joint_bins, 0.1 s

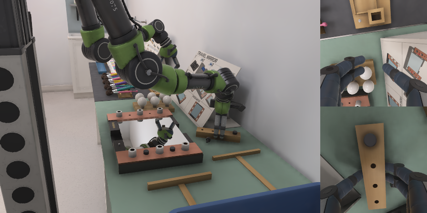R joints -16 19 64 32 -57 123, 587 -31 27, -1 -2 -100, -49 -87 2, 35, tips 0 -25 145, 12 26 147, -12 26 147. L joints 31 7 100 28 -78 136, 511 423 152, 0 0 -100, 97 -24 0, 33, tips 0 25 145, 12 -24 147, -12 -24 146. Torso joints 717. Base. Camera 90 -871 505, 27 89 -37, 96 -28 3

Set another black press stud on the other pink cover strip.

128 128 127 128 128 128 40 128 128 128 128 128 128 128 128 128 128 128 128 128 128 128 65 128 128 128 128 128 128 128 128 128 128 128 128 128
